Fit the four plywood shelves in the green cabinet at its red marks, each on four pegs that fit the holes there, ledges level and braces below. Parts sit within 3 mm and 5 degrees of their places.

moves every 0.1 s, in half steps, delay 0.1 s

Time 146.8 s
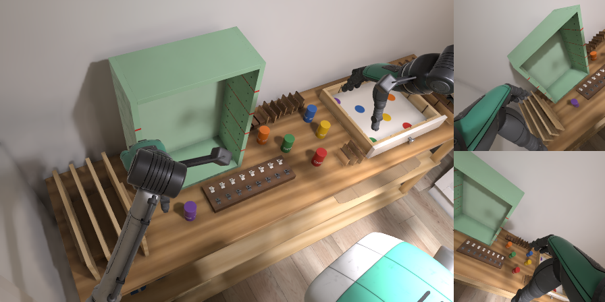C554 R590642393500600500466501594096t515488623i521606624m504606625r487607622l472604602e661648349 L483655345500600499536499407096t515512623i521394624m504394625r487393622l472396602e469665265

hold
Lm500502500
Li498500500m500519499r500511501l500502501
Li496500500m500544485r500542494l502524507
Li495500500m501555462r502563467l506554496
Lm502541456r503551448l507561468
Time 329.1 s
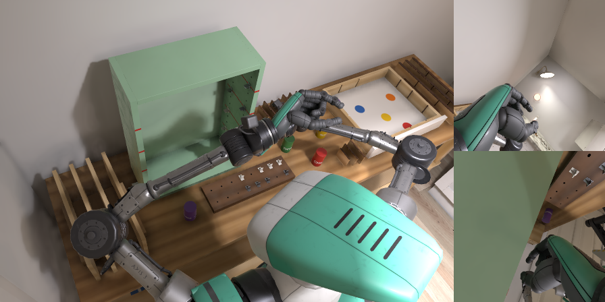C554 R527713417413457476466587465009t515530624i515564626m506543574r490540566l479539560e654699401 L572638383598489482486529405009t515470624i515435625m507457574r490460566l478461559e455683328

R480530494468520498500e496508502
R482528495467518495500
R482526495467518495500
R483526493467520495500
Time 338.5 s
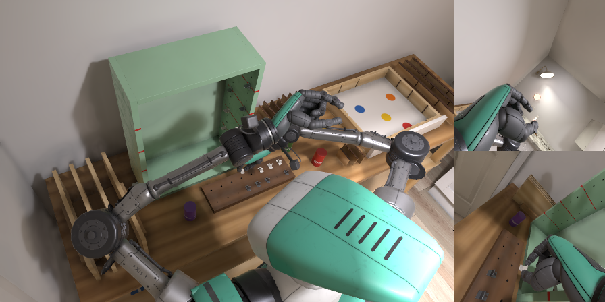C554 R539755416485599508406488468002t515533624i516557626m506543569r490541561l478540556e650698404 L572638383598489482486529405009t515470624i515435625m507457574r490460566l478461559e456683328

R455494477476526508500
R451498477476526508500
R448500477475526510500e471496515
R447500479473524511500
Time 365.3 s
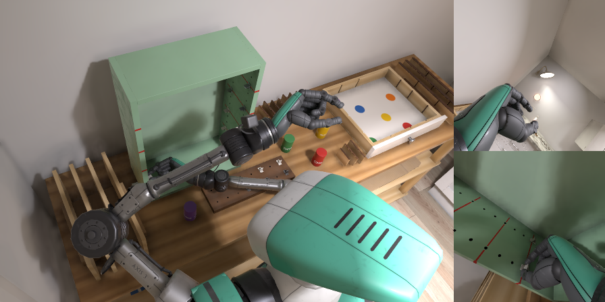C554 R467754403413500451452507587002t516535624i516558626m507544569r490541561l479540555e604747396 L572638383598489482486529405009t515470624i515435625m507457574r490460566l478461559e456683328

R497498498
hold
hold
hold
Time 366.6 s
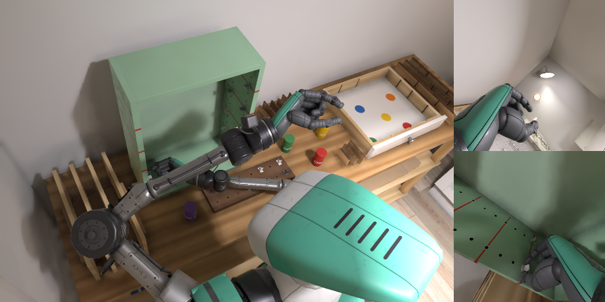C554 R466754403413500451451507587008t515530624i516562626m507544569r490541561l479540556e603747396 L572638383598489482486529405009t515470624i515435625m507457574r490460566l478461559e456683328

Rm500500502r500499503l500500502
Rm499500502r500500502
Rm499500502r500500502
Rm500500502l501500501
Ri500499500
Rm500500501
R509500504
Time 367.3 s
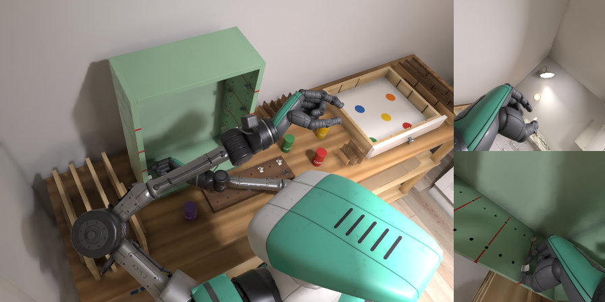C554 R466754403413500451451507587010t515530624i515565626m506544574r490540566l479539559e603747396 L572638383598489482486529405009t515470624i515435625m507457574r490460566l478461559e456683328

R524502511
R526500512507502500500
R514498504521506497500
R504498498531510497500
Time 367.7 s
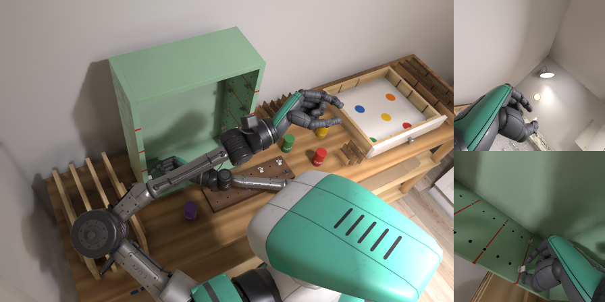C554 R470754405412501452452506588009t515530624i515564626m506544574r490540566l479540559e607747396 L572638383598489482486529405009t515470624i515435625m507457574r490460566l478461559e456683328

R501496496533510498500
R497498493526508498500
R488498492513504499500
R485500490
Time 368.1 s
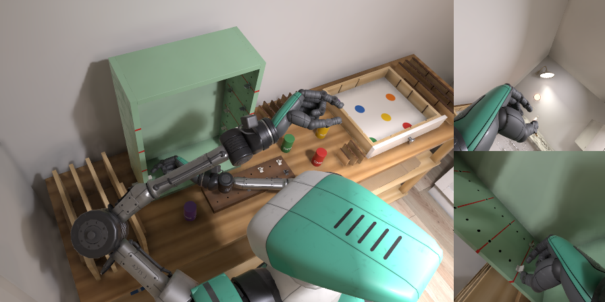C554 R470754405409513460458487590009t515530624i515564626m506544574r490540566l479540559e607745398 L572638383598489482486529405009t515470624i515435625m507457574r490460566l478461559e456683328

R486498493
R492498497
R497498498
hold
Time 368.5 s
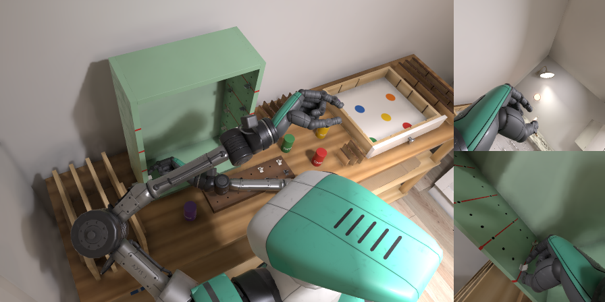C554 R467754403409514460458486590009t515530624i515564626m506544574r490540566l479540559e605745398 L572638383598489482486529405009t515470624i515435625m507457574r490460566l478461559e456683328

hold
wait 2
R503500499501502498500
hold
hold
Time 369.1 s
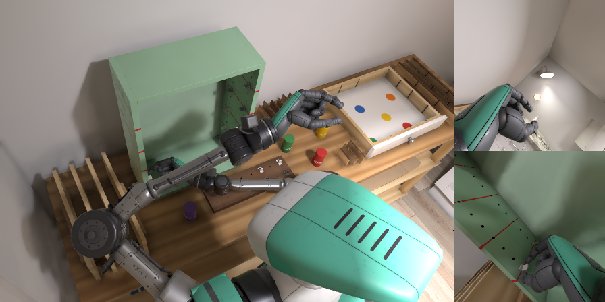C554 R467754403409514461459486590009t515530624i515564626m506544574r490540566l479540559e605745398 L572638383598489482486529405009t515470624i515435625m507457574r490460566l478461559e456683328

hold
R498500499
hold
hold
R500498500
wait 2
Rt500503500i500496500
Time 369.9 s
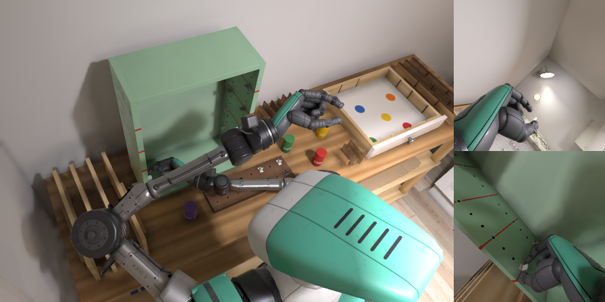C554 R467754403409514461459486590009t515530624i515564626m506544574r490540566l479540559e604744398 L572638383598489482486529405009t515470624i515435625m507457574r490460566l478461559e456683328

Rt500505500i500494500
Rt500505500i500493500
Rt500505500i501493500
Rt500501499i500496499
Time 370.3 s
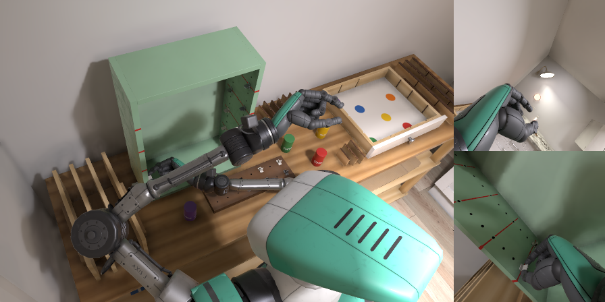C554 R467754403409514461459486590003t515534625i516559626m506544574r490540566l479540559e604744398 L572638383598489482486529405009t515470624i515435625m507457574r490460566l478461559e456683328

Rt500504498i501494497m500500499r500500499l500500499
Rt501505498m500500497r500500497l500500498
Rl500500497
Ri501496499m500500497r500500497
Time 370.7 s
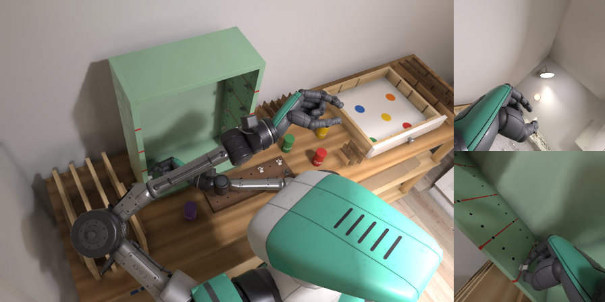C554 R467754403409514461459486590002t515534624i516557625m506544572r490540564l479540558e604744398 L572638383598489482486529405009t515470624i515435625m507457574r490460566l478461559e456683328

Rm500500497r500501498l500500498
hold
hold
hold
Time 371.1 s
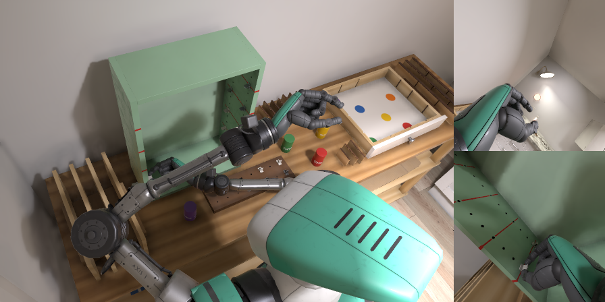C554 R467754403409514461459486590002t515534624i516558626m506544569r490541562l478540555e604744398 L572638383598489482486529405009t515470624i515435625m507457574r490460566l478461559e456683328

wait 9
R503500499
R506500502
hold
R503498502
hold
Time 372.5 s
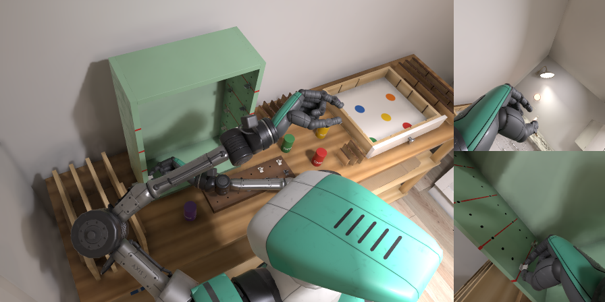C554 R468754403409514461459486590002t515534624i516558626m506544569r490541562l478540555e605744398 L572638383598489482486529405009t515470624i515435625m507457574r490460566l478461559e456683328

hold
hold
R504500501
R509500504
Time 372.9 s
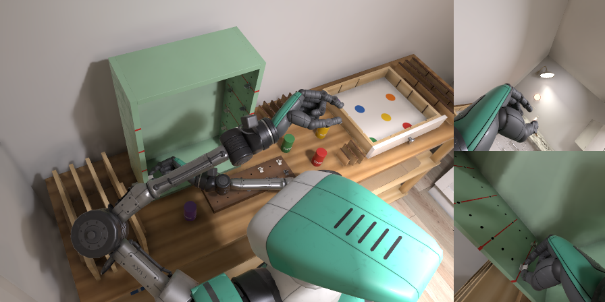C554 R468754404409514461459486590002t515534624i516558626m506544569r490541562l478540555e605744399 L572638383598489482486529405009t515470624i515435625m507457574r490460566l478461559e456683328

R513500506
R513500506
hold
R503498502
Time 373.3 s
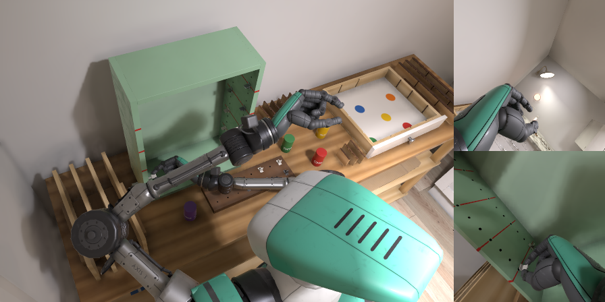C554 R471754405409514461459486590002t515534624i516558626m506544569r490541562l478540555e608744399 L572638383598489482486529405009t515470624i515435625m507457574r490460566l478461559e456683328

hold
hold
R498498499490498493500
R498498499481496485500
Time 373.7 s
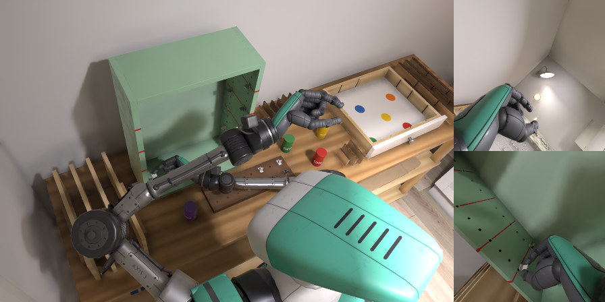C554 R471754405409514460459487590002t515534624i516558626m506544569r490541562l478540555e608744399 L572638383598489482486529405009t515470624i515435625m507457574r490460566l478461559e456683328

R499496502478494483500e491416549
R501498503481494482500
R501498506489498488500
R501498503496500495500
